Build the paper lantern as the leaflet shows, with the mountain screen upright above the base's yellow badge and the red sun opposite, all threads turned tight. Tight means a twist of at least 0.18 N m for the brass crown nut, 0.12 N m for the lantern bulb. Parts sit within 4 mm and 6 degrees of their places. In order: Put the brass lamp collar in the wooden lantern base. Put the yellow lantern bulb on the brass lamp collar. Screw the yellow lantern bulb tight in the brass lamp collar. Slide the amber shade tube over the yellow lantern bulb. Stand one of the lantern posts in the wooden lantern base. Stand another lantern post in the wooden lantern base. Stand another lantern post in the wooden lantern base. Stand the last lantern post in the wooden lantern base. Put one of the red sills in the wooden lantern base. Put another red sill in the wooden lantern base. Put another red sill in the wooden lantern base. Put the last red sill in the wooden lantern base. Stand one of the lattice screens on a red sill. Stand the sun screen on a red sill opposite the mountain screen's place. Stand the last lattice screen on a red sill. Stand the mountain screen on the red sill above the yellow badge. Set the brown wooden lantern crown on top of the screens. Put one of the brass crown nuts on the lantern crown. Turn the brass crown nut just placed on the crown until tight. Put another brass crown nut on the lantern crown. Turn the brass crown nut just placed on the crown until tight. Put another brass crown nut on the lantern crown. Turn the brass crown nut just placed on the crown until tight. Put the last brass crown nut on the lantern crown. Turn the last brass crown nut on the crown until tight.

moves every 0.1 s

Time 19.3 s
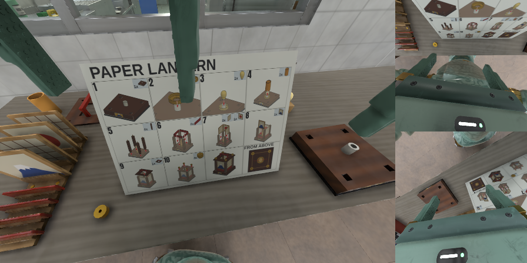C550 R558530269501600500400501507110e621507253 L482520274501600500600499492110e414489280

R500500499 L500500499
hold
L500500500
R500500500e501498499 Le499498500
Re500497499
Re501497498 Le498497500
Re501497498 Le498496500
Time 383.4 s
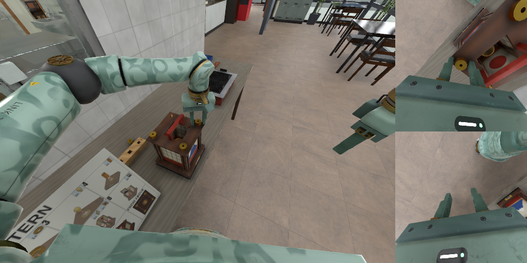C550 R596576296501600500410501456046e636548241 L499603342500600499403500478035e434539311

L500499499500448501500
L500500500500448501500
L500500500500448501500
L500499500500448501500
L499500499500448500500
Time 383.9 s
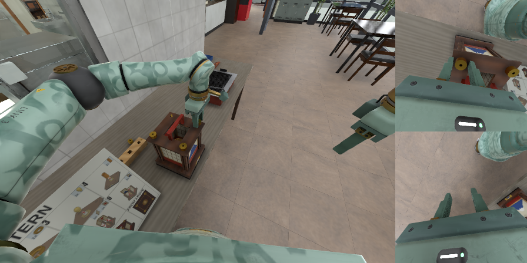C550 R596576296501600500410501456046e636548241 L499602342500600499466499406035e434543311

L499500499500448500500
L500500500500448501500
L500500500500448501500
L500500499500451501500e501513499
L500499499500470500500
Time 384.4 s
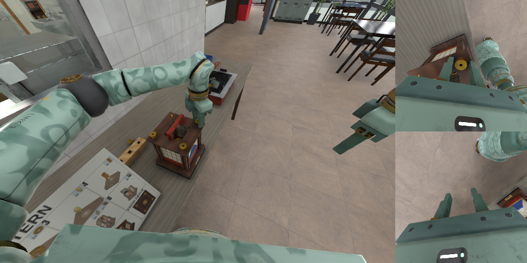C550 R596576296501600500410501456046e636548241 L499602342500600499558499419035e434549310

L500499499500490500500
L500499500
hold
L500500500500500500482
hold
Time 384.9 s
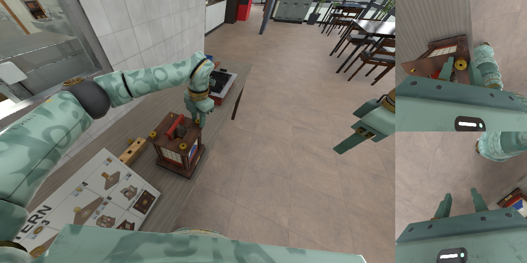C550 R596576296501600500410501456046e636548241 L499602342500600499566499425034e434549310

hold
hold
L500499499500504500500
L500500499500522500500
L500500499500541499500
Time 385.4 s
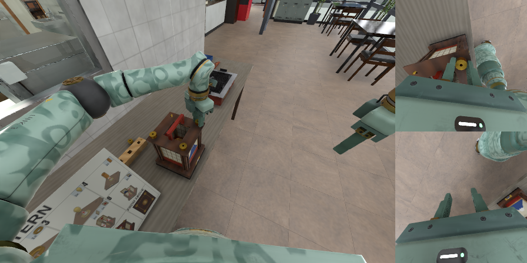C550 R596576296501600500410501456046e636548241 L499602342500600499554500416026e435548310

L499500500500550499500
L499500500500552499500
L500500500500551500500
L500500499500551500500
L500500499500552499500
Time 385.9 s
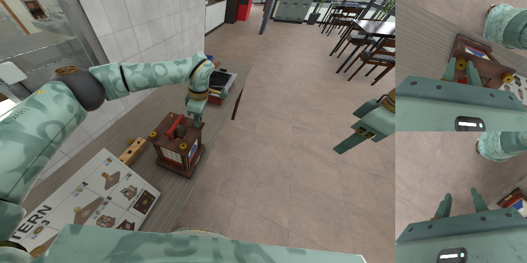C550 R596576296501600500410501456046e636548241 L499602342500600500462500407026e434543311

L499500500500552499500
L499500500500552500500
L500500500500551500500
L500500500500551500500
L500500500500552500500
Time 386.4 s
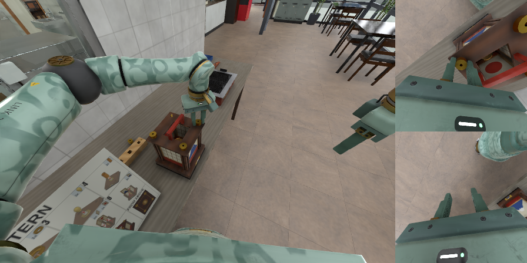C550 R596576296501600500410501456046e636548241 L499603342500600499402500480026e435538311

L500500500500552499500
L499500500500551499500
L499500500500552500500
L500500500500552500500
L500500500500551499500
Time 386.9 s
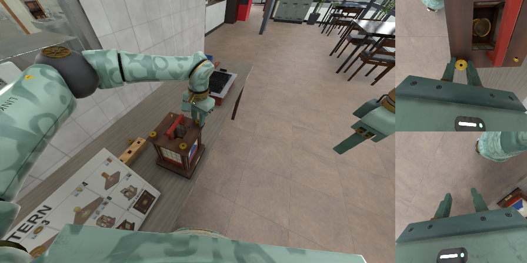C550 R596576296501600500410501456046e636548241 L499603342500600499423500563026e435534311

L500500500500551499500
L500500500500552500500
L499500500500552500500
L499500500500552499500
L499500500499552499500
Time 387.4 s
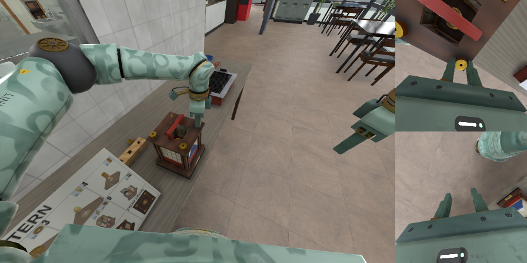C550 R596576296501600500410501456046e636548241 L499603342500600500519500598026e436531310

L500500500499552500500
L500500500500551500500
L500500500500552500500
L499500500500552500500
L499500500500552500500
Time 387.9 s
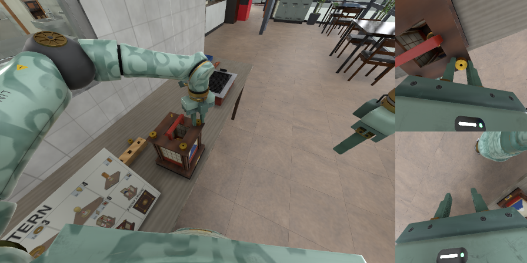C550 R596576296501600500410501456046e636548241 L499603342500600500592500539026e437529310

L500500500500551500500
L500500500500552500500
L500500500500548500500
L500500500500530500500
L500500500500511500500
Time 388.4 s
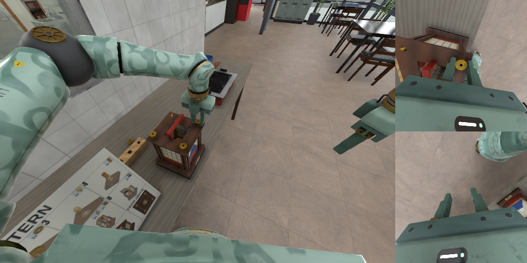C550 R596576296501600500410501456046e636548241 L499603342500600500590500457026e437527310

hold
hold
L500500500500478500510
L500500500500456500509
L500500500500448500500
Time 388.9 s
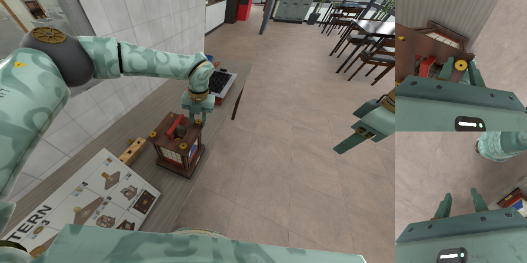C550 R596576296501600500410501456046e636548241 L499603342500600500599500486035e437528310

L500499499500447500500
L499499499500447500500
L499499499500448501500e499506501
L500500500500448501500
L500500500500448500500
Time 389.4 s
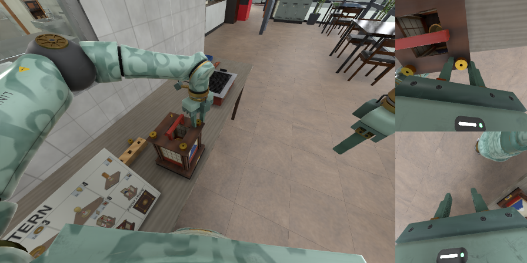C550 R596576296501600500410501456046e636548241 L499603342500600499572501569035e437530310

L500499499500447500500
L500499499500447500500
L500500500501448501500
L500500500501448501500
L500500500500447500500
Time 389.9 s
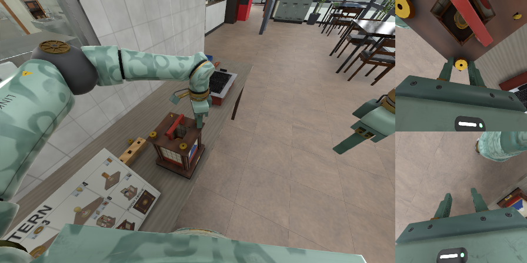C550 R596576296501600500410501456046e636548241 L499603342500600499482501598035e436532310

L499499499500447500500
L499499499500448501500
L500500499500448501500e498508500
L501500499500448500500
L500500500501448500500
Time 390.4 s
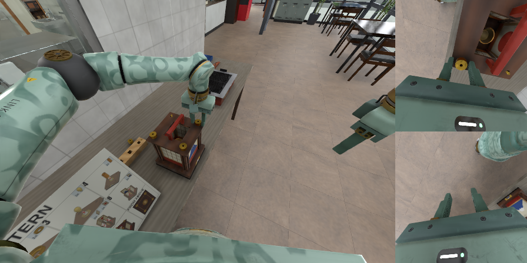C550 R596577296501600500410501456046e636548241 L499603342500600499404500529035e435536311

L499500500500447501500
L500499500500447501500
L500499499500448501500
L500500499500448500500
L500500499500448500500e498512500
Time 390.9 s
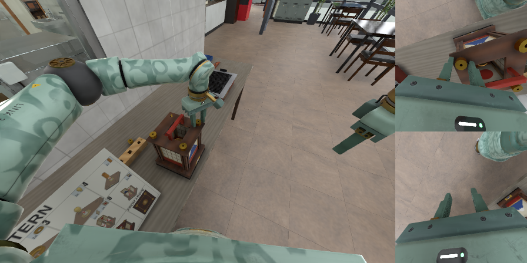C550 R596577296501600500410501456046e636548241 L499603342500600499424500435035e434540311

L500500499500448501500
L500499500500447501500
L500499500500448501500
L499500500500448501500
L500500499500448500500
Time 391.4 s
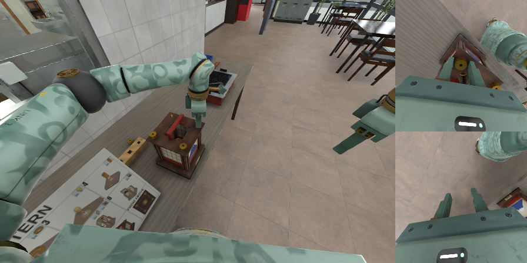C550 R596576296501600500410501456046e636548241 L499603342500600499503499400035e434545311

L500500499501448500500
L500500499500451501500
L500499500500470501500
L500500500500490500500
hold
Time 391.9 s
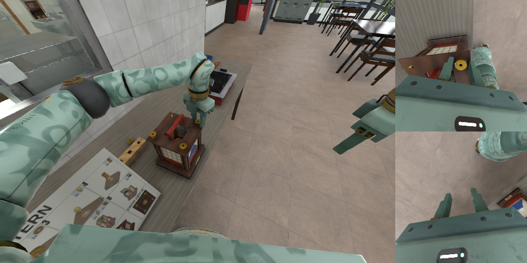C550 R596576296501600500410501456046e636548241 L499603342500600499572500430035e434549310

hold
L500499499500500500482
hold
L499499499
hold
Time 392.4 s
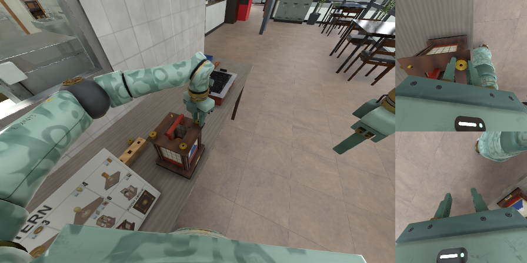C550 R596576296501600500410501456046e636548241 L499603342500600499572500430024e434549310

L499499500500504500500
L499499500500523500500
L500500500500543500500
L500500500500551499500
L500500500500553499500
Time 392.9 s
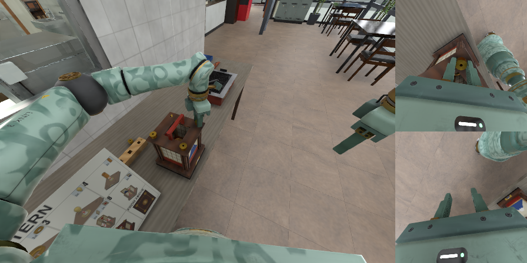C550 R596576296501600500410501456046e636548241 L499603342500600499536500407024e434546311

L499500500500553500500
L499500500500553500500
L499500500500553500500
L499500500500554500500
L499500500500553500500
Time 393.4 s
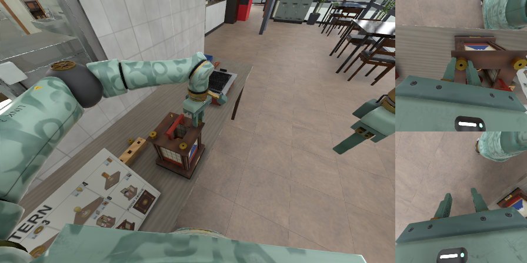C550 R596576296501600500410501456046e636548241 L499603342500600500432500427024e434540311

L500500500500553500500
L500500499500554500500
L499500499500554499500
L499500500499553499500
L500500500499553500500
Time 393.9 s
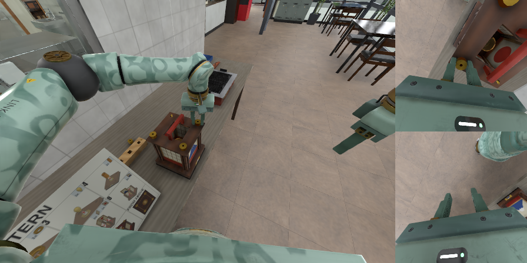C550 R596576296501600500410501456046e636548241 L499603342500600499402500519024e435536311

L500500500500553500500
L500500500500553499500
L500500500500554499500
L500500500500553499500
L500500500500553499500
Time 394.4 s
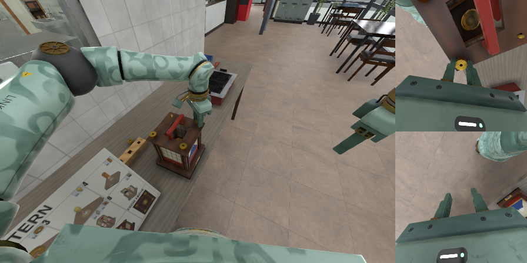C550 R596576296501600500410501456046e636548241 L499603342500600500455500589024e436532310

L500500500499553500500
L500500500499553500500
L499500500499554499500
L499500499500554499500
L499500499500553500500
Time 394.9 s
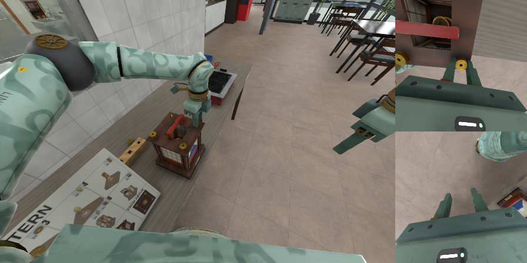C550 R596576296501600500410501456046e636548241 L499603342500600500552500585024e436530310

L500500500500553500500
L500500500499553500500
L500500500499554500500
L500500500500553500500
L500500500500553500500
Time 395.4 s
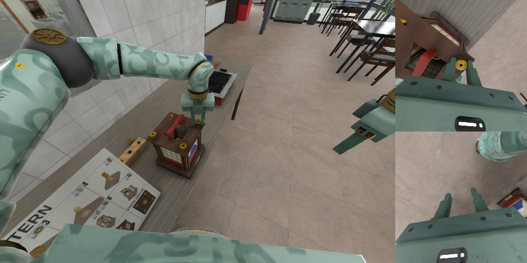C550 R596576296501600500410501456046e636548241 L499603342500600500600500492024e437528310

L500500500500550500500
L500500500500531500500
L500500500500511500500
hold
hold
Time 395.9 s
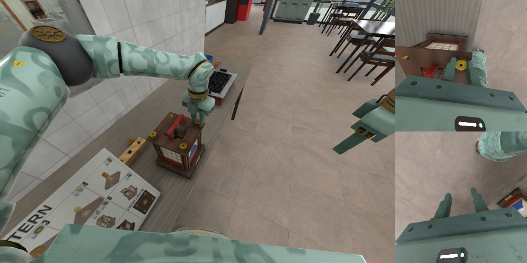C550 R596576296501600500410501456046e636548241 L499603342500600500584500446024e438527310

L500500500500477500511
L500500500500455500500
L500500499500448500500
L499499499500448500500
L499499499500448500500e497506501
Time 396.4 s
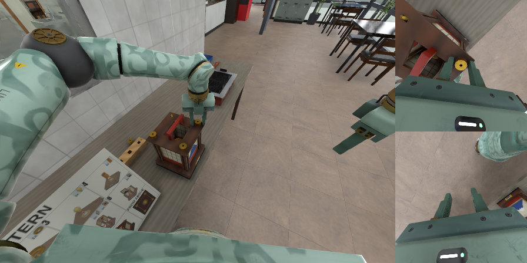C550 R596576296501600500410501456046e636548241 L499603342500600500599500516035e437528310

L500499500500447500500
L500500500500447501500
L500500499500448501500
L500500499500448500500
L500499500500447500500
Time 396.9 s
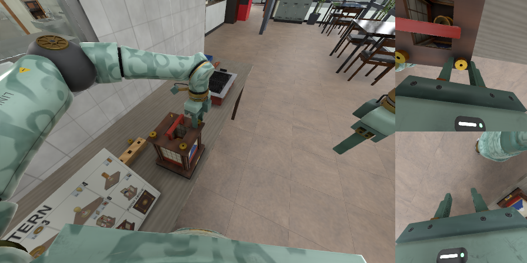C550 R596576296501600500410501456046e636548241 L499603342500600499540501592035e436531310

L500499500500447500500
L500499500501447500500
L499500499501447501500
L499500499500447501500
L500499500500448500500e499509501
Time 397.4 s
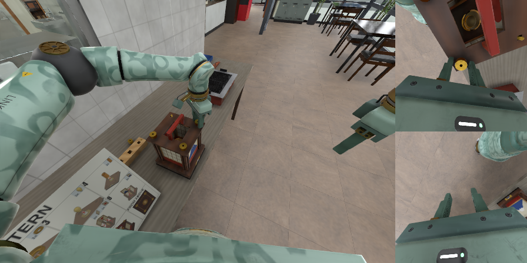C550 R596576296501600500410501456046e636548241 L499603342500600500453500588035e436533310

L500499500500448500500
L500500499500448500500
L500500499500448501500
L500500499500448501500
L500500499500447501500
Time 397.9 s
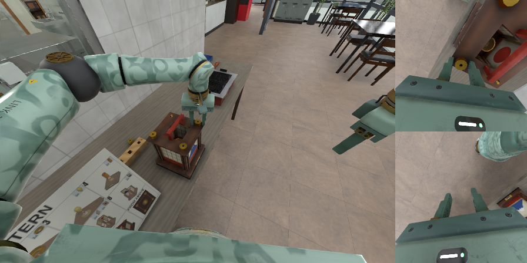C550 R596577296501600500410501456046e636548241 L499603342500600499400500499035e435537311

L500499500501447500500
L500500500501447500500
L500500499500447500500
L499500499499448501500
L500499500500448501500
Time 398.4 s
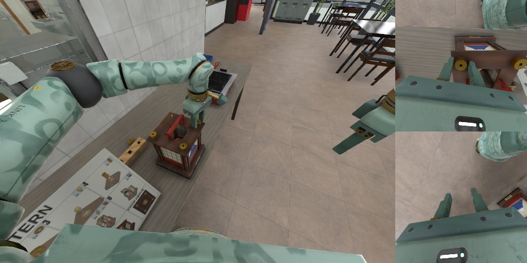C550 R596577296501600500410501456046e636548241 L499603342500600500439500421035e434541311

L500499500500447501500e501512500
L500500499500447500500
L500500499500451500500
L499500499500470500500
L500500500500490500500
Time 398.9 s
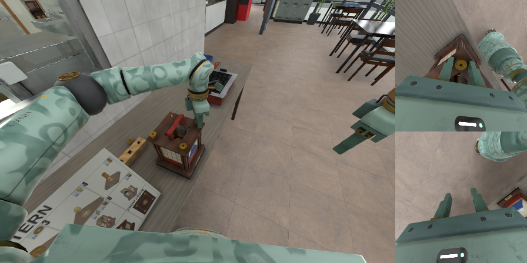C550 R596576296501600500410501456046e636548241 L499603342500600499530499405035e434547310

hold
L500499499
hold
L499499500500500500482
hold
hold
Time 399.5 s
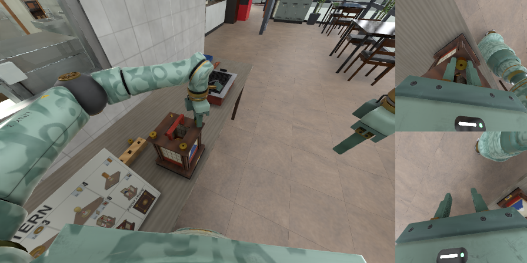C550 R596576296501600500410501456046e636548241 L499603342500600499531499405024e434546310

hold
L500500499500504500492
L500500499500522500500
L500500500500542500500
L500500500500551500500
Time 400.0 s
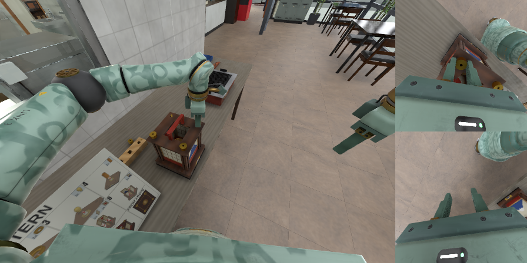C550 R596576296501600500410501456046e636548241 L499603342500600499489499401024e434545311

L499501500500553500500
L499501500500553500500
L499501500500552499500
L499501500500552499500
L499501500500553500500
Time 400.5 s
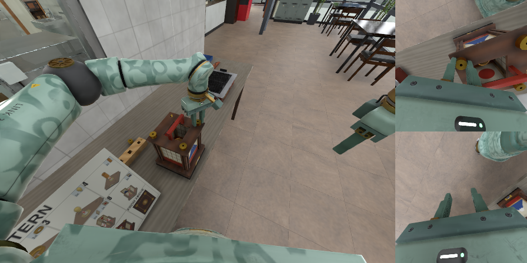C550 R596576296501600500410501456046e636548241 L499603342500600500410500455024e434539311

L500501500500553500500
L500501500500553500500
L500501500500552500500
L500501500500553500500
L499501499499553500500
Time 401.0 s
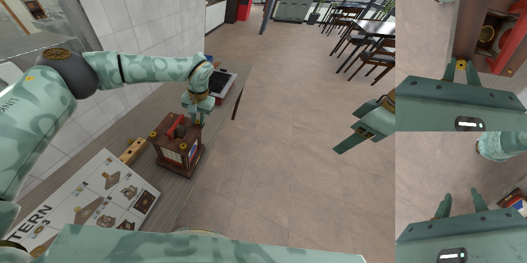C550 R596576296501600500410501456046e636548241 L499603342500600500414500551024e435535311

L499501499499553500500
L499501500499553500500
L499501500500550500500
L499501500500538500500
L500500500500500500500
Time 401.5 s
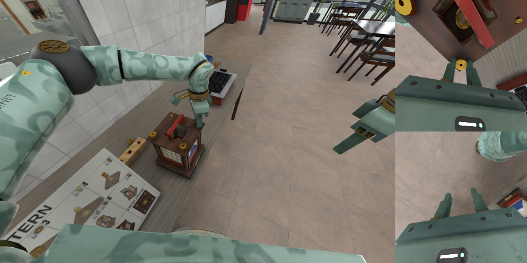C550 R596576296501600500410501456046e636548241 L499603342500600500477500597024e436532311

hold
hold
hold
hold
L499500500500503500500
L499500500500522500500
